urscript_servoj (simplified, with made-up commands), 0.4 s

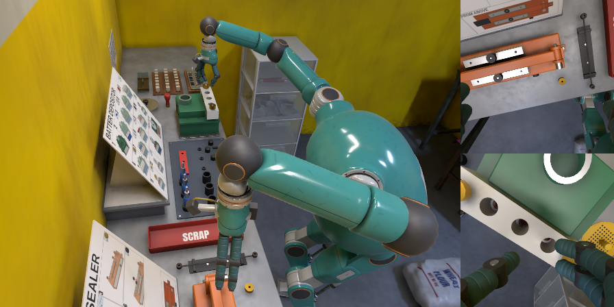R joints 118 85 -72 70 99 -106 49, 555 -451 191, 0 -1 -100, 81 -59 0, 35, tips 0 -26 145, 12 25 147, -12 26 147. L joints 40 132 1 86 -50 104 -81, 394 464 301, 0 0 -100, 0 -100 0, 126, tips 0 75 145, 12 -74 147, -12 -74 147. Torso joints 377. Base. Camera 397 858 862, 2 -78 -63, -99 -8 7
right: servoj([2.0622, 1.4893, -1.2587, 1.2227, 1.7299, -1.8556, 0.8581])
right: rq_move(185)
right: set_thumb([0.000, -0.026, 0.145])
right: set_index([0.012, 0.025, 0.147])
right: set_middle([-0.012, 0.026, 0.147])
left: servoj([0.6930, 2.2987, 0.0156, 1.5093, -0.8802, 1.8177, -1.4152])
left: rq_move(0)
left: set_thumb([0.000, 0.075, 0.145])
left: set_index([0.012, -0.074, 0.147])
left: set_middle([-0.012, -0.074, 0.147])
set_torso([0.377])
set_base([0.000, 0.000, 0.0000])

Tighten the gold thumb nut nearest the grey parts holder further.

right: servoj([2.0430, 1.4901, -1.1955, 1.3413, 1.7504, -1.8792, 0.1725])
left: servoj([0.6943, 2.2991, 0.0155, 1.5090, -0.8800, 1.8182, -1.4153])
